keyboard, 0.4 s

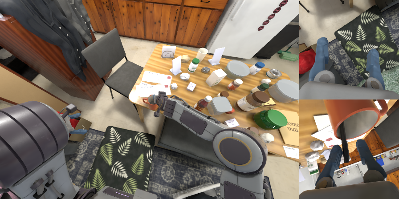R 51 544 305, -16 74 65, -98 -18 -4, 26. L -318 456 115, 21 93 31, 53 15 -83, 72. Base. Camera 672, 0 89 47, 100 0 0

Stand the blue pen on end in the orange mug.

R> d1 r6 s3
